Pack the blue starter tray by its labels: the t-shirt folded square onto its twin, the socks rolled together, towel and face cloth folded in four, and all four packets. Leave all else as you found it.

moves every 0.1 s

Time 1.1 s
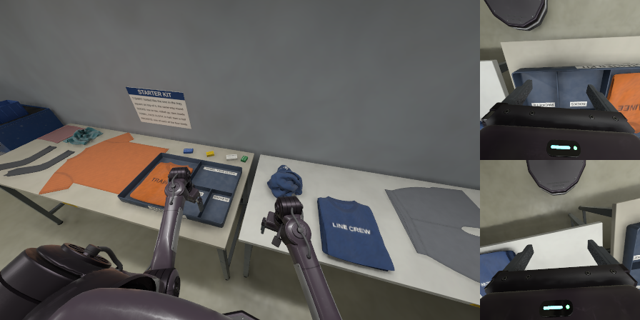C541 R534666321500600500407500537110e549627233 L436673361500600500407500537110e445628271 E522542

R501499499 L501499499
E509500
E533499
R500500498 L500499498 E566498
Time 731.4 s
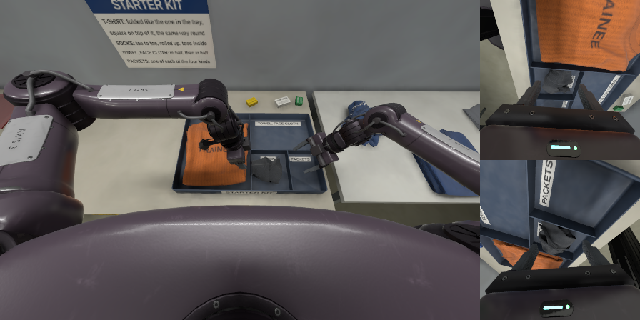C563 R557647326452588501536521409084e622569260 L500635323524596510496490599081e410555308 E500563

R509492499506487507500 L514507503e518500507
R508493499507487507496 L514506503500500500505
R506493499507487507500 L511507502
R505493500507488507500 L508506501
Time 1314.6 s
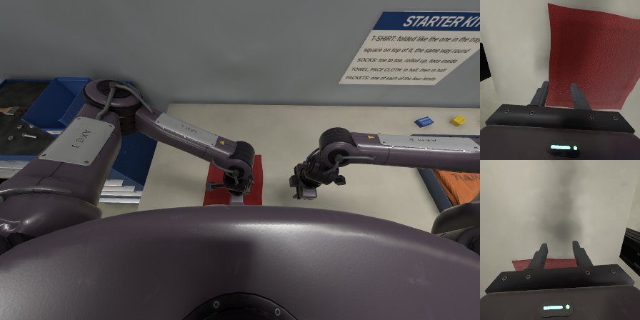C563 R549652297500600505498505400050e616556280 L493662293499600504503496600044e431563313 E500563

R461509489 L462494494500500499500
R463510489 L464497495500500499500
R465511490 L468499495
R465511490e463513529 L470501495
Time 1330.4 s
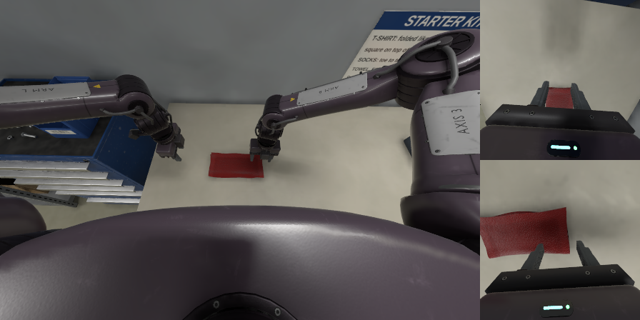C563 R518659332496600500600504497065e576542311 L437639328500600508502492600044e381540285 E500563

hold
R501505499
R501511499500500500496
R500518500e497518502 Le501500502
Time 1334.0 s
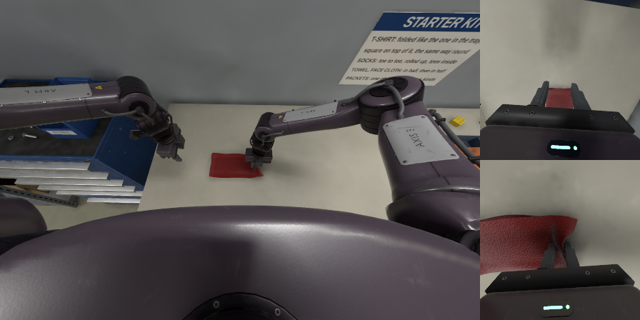C563 R514678333495600500600505498018e571561312 L437640328500600508502492600044e381541285 E500563

R498502499500500500493
R497501498
R498502498500500499494
R497502498500499500494
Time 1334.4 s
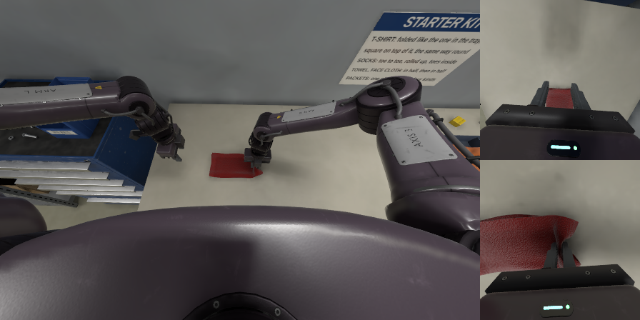C563 R513678333495600500600505498009e570561312 L437640328500600508502492600044e381541285 E500563

R497502499500500500495
R497502499500500500495
hold
hold
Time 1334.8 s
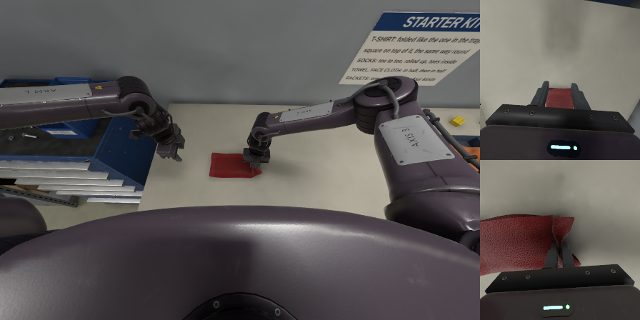C563 R512678333496600500600504498008e569561313 L437640328500600508502492600044e381541285 E500563

R500501498
hold
hold
R500499498 L500497499
R500493498e498494500 L500491499e502490503
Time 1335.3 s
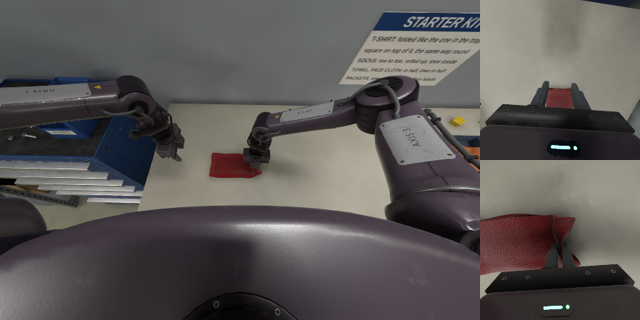C563 R512678333496600500600504498008e570561312 L437639328500600508502492600044e381541285 E500563

R500484499e498485500 L501483499e503481503
R500476499e499479500 L502476498e502478503
R501473498e500477500 L501473497e501478501
R501473499e499476500 L501473498e502477502
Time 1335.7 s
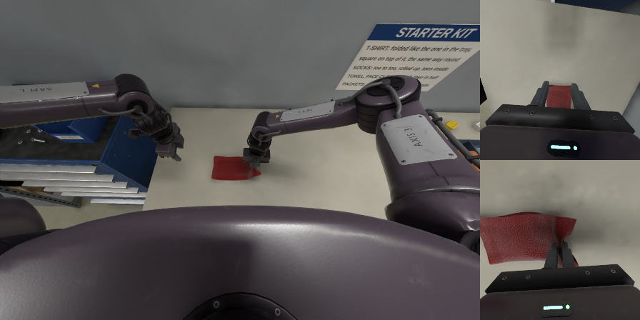C563 R512677333496600500600504498008e570561312 L437638328500600508502492600044e381540284 E500563

R501477499e498478500 L501477499e502478503
R501482499e497482500 L501482500e503480504
R501490500e496489500 L501490499
hold
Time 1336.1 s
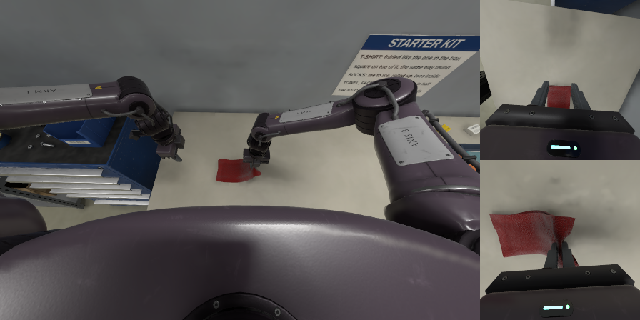C563 R512679333496600500600504498008e569562312 L437640328500600508502492600044e381541285 E500563

hold
hold
hold
R500497498
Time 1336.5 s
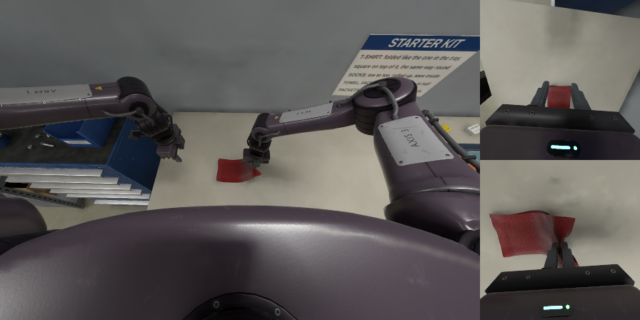C563 R512678333496600500600504498008e569562312 L437640328500600508502492600044e381541285 E500563

R499491498
R497482499
R496471499
R496464498499500500500
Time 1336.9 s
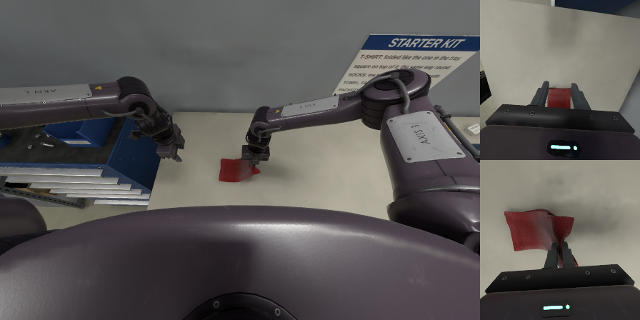C563 R510669333496600500600504498008e571557312 L437640328500600508502492600044e381541285 E500563

R497462499499500499500
R499462499 L501499499
R502463499
R505464500500500499500e504478498
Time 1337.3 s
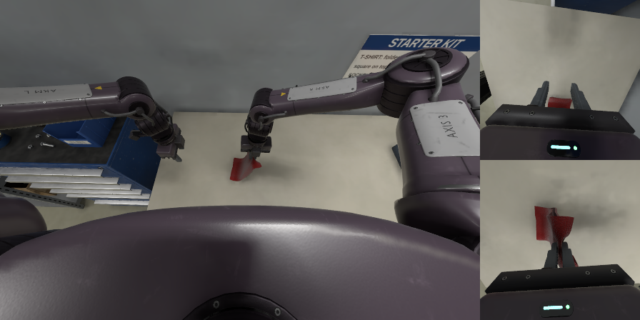C563 R510653333497600500600503498008e574548312 L437640328500600508502492600044e382540285 E500563

R512465502e509476496
R519466503500499499500
R524467504500499499500
R527469504 L501500498500500501500
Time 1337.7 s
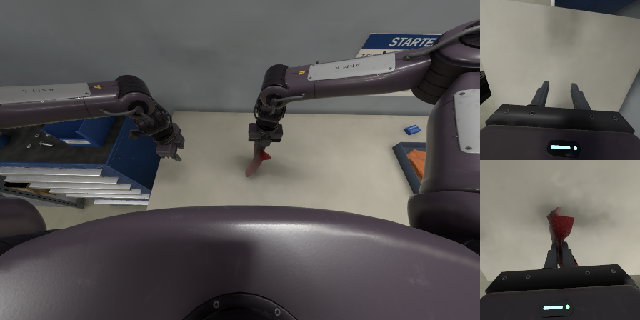C563 R517639334498600500600502499008e580538309 L437639328500600508502492600044e381540285 E500563

R528472503500500499500
R528475502 L501499499
R529478501
R532479501500500499500
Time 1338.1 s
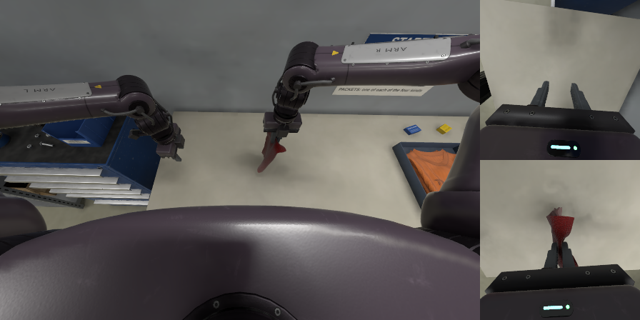C563 R530627336499600500600501499008e590532303 L437639328499600508502492600044e382540285 E500563

R534481500
R535483500e519492484
R529487500e514493487
R522492500
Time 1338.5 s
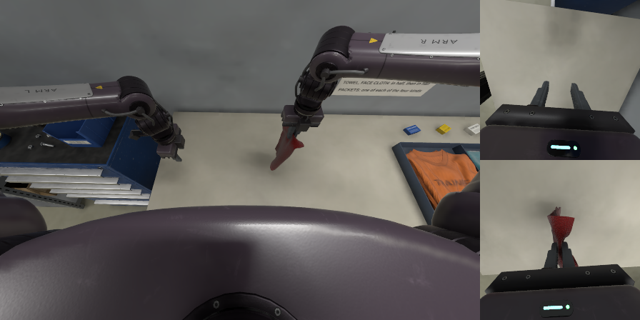C563 R543621337499600500600501499008e600529295 L437640328499600508502492600044e381540285 E500563

R512496500
hold
hold
hold
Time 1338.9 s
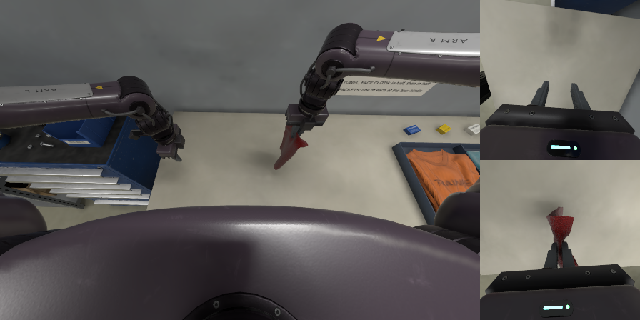C563 R546620337500600500600500499008e602529294 L437640328499600508502492600044e382540285 E500563

hold
hold
hold
hold
